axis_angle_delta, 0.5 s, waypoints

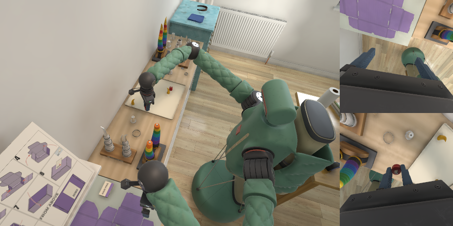R 727 1 218, 0 0 -100, 62 -79 0, 25. L 544 524 349, 0 0 -100, 0 -100 0, 110. Base. Camera 502 732 1102, 7 -63 -77, -97 -23 10

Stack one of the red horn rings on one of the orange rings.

right position: -6.9 10.1 8.2; rotation: 0.00 0.01 1.00 40.1; gripper: 0.0
left position: 0.0 0.0 0.0
base: 0.0 0.0 0.0
